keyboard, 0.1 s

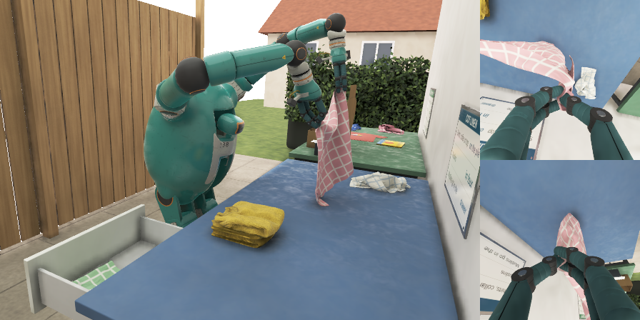R 253 143 1035, 43 86 27, -63 7 77, 0, tips 0 -2 144, 12 -1 145, -12 3 147. L 387 41 1264, 19 98 -8, 26 3 96, 0, tips 0 7 145, 12 -2 147, -12 -4 144. Base. Camera 1290, 1 26 97, 100 -4 0

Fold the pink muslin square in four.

R> a2 r13 s3 k2 q2 j2 L> d1 f6 w5 j1
